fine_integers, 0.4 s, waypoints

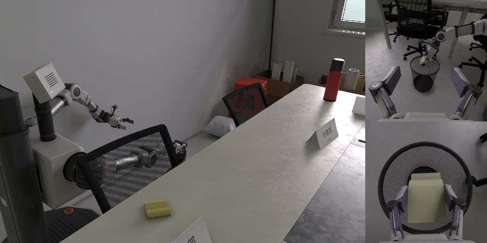R 822 -149 346, 41 10 -91, 38 -92 7, 67. L 699 201 580, 35 -92 -16, -93 -36 5, 96. Camera -538 -1201 1462, 71 56 -42, 63 -78 2
82243,-14908,34558,-29887,-6218,-6671,6727,69871,20084,58003,16217,-10677,13355,9598

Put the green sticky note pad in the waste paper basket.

82302,-14869,25066,-29891,-6221,-6609,5765,69830,20064,48542,16218,-10688,13365,9600
